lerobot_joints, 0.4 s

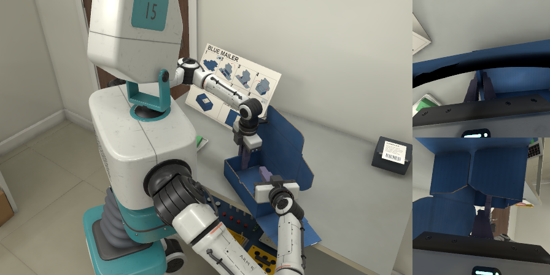R joints 36 55 -59 117 106 -24 129, 431 -16 109, 28 91 -30, -95 30 2, 0. L joints 82 30 -93 102 81 -88 71, 436 119 29, 0 7 -100, -1 -100 -7, 12. Torso joints 314. Base. Camera -132 -754 951, 34 72 -61, 91 -42 1
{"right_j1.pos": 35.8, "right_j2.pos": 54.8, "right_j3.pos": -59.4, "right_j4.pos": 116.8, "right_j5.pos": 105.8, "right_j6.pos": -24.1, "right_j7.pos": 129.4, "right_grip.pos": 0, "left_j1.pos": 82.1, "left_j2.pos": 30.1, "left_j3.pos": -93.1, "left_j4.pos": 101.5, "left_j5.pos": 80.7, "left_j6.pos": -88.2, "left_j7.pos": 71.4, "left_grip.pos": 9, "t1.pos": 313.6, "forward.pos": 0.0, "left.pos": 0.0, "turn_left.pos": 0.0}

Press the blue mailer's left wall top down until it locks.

{"right_j1.pos": 39.4, "right_j2.pos": 53.8, "right_j3.pos": -65.7, "right_j4.pos": 123.2, "right_j5.pos": 73.2, "right_j6.pos": -19.9, "right_j7.pos": 163.7, "right_grip.pos": 0, "left_j1.pos": 82.2, "left_j2.pos": 28.6, "left_j3.pos": -94.1, "left_j4.pos": 100.5, "left_j5.pos": 80.2, "left_j6.pos": -89.4, "left_j7.pos": 72.0, "left_grip.pos": 7, "t1.pos": 313.6, "forward.pos": 0.0, "left.pos": -0.1, "turn_left.pos": 0.0}
